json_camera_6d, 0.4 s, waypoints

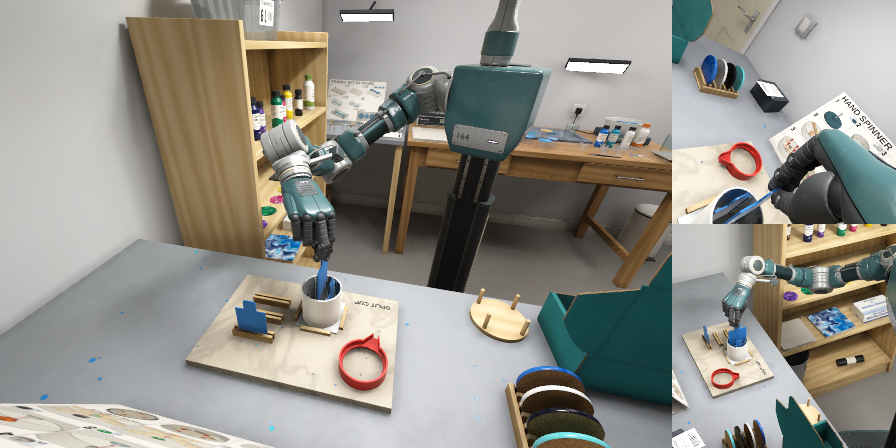R -28 54 563, 5 96 27, 45 22 -87, 0, tips 15 42 124, 23 51 125, 7 49 124, -10 43 56, -22 42 51. Base. Camera 1363, 3 -86 -50
{"arm": {"position": [-0.028, 0.054, 0.563], "rotation": [0.894, -0.163, 0.417, 0.445, 0.223, -0.867], "gripper": 0.000, "thumb": [0.015, 0.042, 0.124], "index": [0.023, 0.051, 0.125], "middle": [0.007, 0.049, 0.124], "ring": [-0.010, 0.043, 0.056], "little": [-0.022, 0.042, 0.051]}, "base": [0.000, 0.000, 0.000]}

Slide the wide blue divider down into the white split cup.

{"arm": {"position": [-0.030, 0.061, 0.564], "rotation": [0.895, -0.176, 0.410, 0.444, 0.246, -0.862], "gripper": 0.000, "thumb": [0.018, 0.056, 0.119], "index": [0.021, 0.040, 0.121], "middle": [0.006, 0.044, 0.121], "ring": [-0.010, 0.042, 0.056], "little": [-0.022, 0.042, 0.051]}, "base": [0.000, 0.000, 0.000]}
